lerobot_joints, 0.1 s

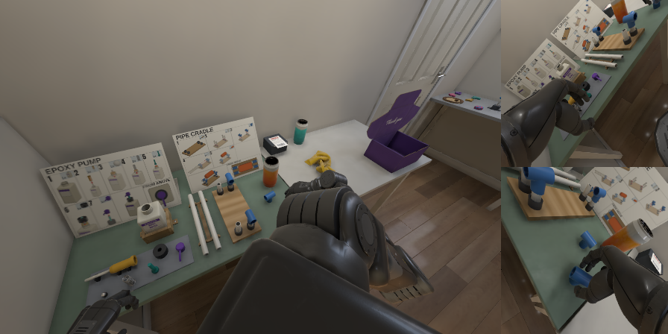R joints -42 21 61 97 74 -66 -55, 101 -588 45, 0 0 -100, 100 -4 0, 40, tips 15 20 124, 24 74 126, 6 74 126, -10 40 66, -21 39 60. L joints 8 22 -31 126 38 -73 -15, 327 24 139, 9 -15 -98, -49 85 -17, 35, tips 15 -22 124, 24 -72 126, 6 -72 125, -10 -40 66, -21 -39 59. Torso joints 386. Base. Head -59 42. Camera 30 -74 705, 38 -63 -67, -86 -51 0
{"right_j1.pos": -41.7, "right_j2.pos": 20.6, "right_j3.pos": 61.3, "right_j4.pos": 96.9, "right_j5.pos": 74.5, "right_j6.pos": -66.1, "right_j7.pos": -54.7, "right_grip.pos": 41, "right_thumb_x.pos": 14.9, "right_thumb_y.pos": 19.6, "right_thumb_z.pos": 124.3, "right_index_x.pos": 24.1, "right_index_y.pos": 74.2, "right_index_z.pos": 125.6, "right_middle_x.pos": 5.9, "right_middle_y.pos": 74.3, "right_middle_z.pos": 125.7, "right_ring_x.pos": -9.7, "right_ring_y.pos": 39.8, "right_ring_z.pos": 66.2, "right_little_x.pos": -21.2, "right_little_y.pos": 38.9, "right_little_z.pos": 59.6, "left_j1.pos": 7.9, "left_j2.pos": 21.9, "left_j3.pos": -31.3, "left_j4.pos": 125.6, "left_j5.pos": 38.5, "left_j6.pos": -72.9, "left_j7.pos": -15.0, "left_grip.pos": 36, "left_thumb_x.pos": 15.1, "left_thumb_y.pos": -21.9, "left_thumb_z.pos": 124.1, "left_index_x.pos": 23.9, "left_index_y.pos": -71.7, "left_index_z.pos": 125.6, "left_middle_x.pos": 5.8, "left_middle_y.pos": -71.7, "left_middle_z.pos": 125.3, "left_ring_x.pos": -9.7, "left_ring_y.pos": -40.0, "left_ring_z.pos": 66.1, "left_little_x.pos": -21.3, "left_little_y.pos": -39.1, "left_little_z.pos": 59.3, "t1.pos": 386.4, "forward.pos": 0.0, "left.pos": 0.0, "turn_left.pos": 0.0, "pan.pos": -59.3, "tilt.pos": 42.3}

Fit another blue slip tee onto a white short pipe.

{"right_j1.pos": -41.7, "right_j2.pos": 20.5, "right_j3.pos": 61.2, "right_j4.pos": 97.1, "right_j5.pos": 74.3, "right_j6.pos": -66.0, "right_j7.pos": -54.6, "right_grip.pos": 33, "right_thumb_x.pos": 14.9, "right_thumb_y.pos": 25.6, "right_thumb_z.pos": 124.3, "right_index_x.pos": 24.1, "right_index_y.pos": 68.2, "right_index_z.pos": 125.6, "right_middle_x.pos": 5.9, "right_middle_y.pos": 68.3, "right_middle_z.pos": 125.7, "right_ring_x.pos": -9.7, "right_ring_y.pos": 39.8, "right_ring_z.pos": 66.1, "right_little_x.pos": -20.9, "right_little_y.pos": 38.8, "right_little_z.pos": 59.7, "left_j1.pos": 7.9, "left_j2.pos": 21.9, "left_j3.pos": -31.3, "left_j4.pos": 125.6, "left_j5.pos": 38.5, "left_j6.pos": -72.9, "left_j7.pos": -15.0, "left_grip.pos": 36, "left_thumb_x.pos": 15.3, "left_thumb_y.pos": -21.4, "left_thumb_z.pos": 124.1, "left_index_x.pos": 23.7, "left_index_y.pos": -72.1, "left_index_z.pos": 125.6, "left_middle_x.pos": 5.8, "left_middle_y.pos": -71.6, "left_middle_z.pos": 125.3, "left_ring_x.pos": -9.8, "left_ring_y.pos": -40.2, "left_ring_z.pos": 65.4, "left_little_x.pos": -21.0, "left_little_y.pos": -38.9, "left_little_z.pos": 58.7, "t1.pos": 386.4, "forward.pos": 0.0, "left.pos": -0.2, "turn_left.pos": 0.0, "pan.pos": -59.2, "tilt.pos": 42.3}
